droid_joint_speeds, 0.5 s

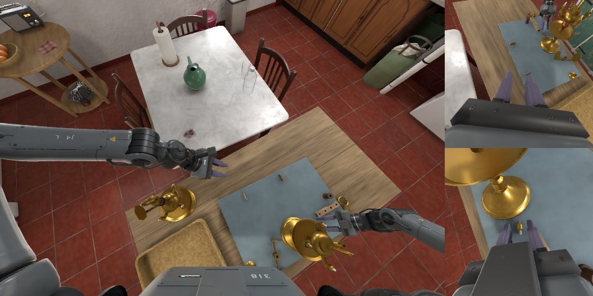R joints 10 86 -76 84 -35 46 -15, 135 -476 57, -11 71 -70, 99 15 0, 35. L joints 105 40 -126 129 -18 3 -103, 340 -2 303, -6 -70 -71, -100 9 -1, 29. Torso joints 596. Base. Head 0 69. Camera 216 0 853, 36 0 -93, 0 -100 0

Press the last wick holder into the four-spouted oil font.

[-0.03, -0.09, -0.01, -0.05, 0.07, -0.06, 0.01, 0.63, 0.00, 0.00, 0.00, 0.00, 0.00, 0.00, 0.00, 0.70, 0.000, 0.000, 0.000, 0.000, 0.00, 0.00]
